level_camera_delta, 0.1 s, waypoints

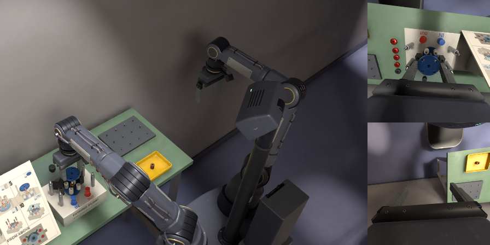R 254 1223 1398, 0 100 0, -74 0 -67, 110. L -233 1326 1027, 0 100 0, -71 0 -71, 57. Base. Camera 1479, 9 71 70, 99 -12 0

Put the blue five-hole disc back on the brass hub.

R500500501500500500500 L500510494500500499490 B500500500
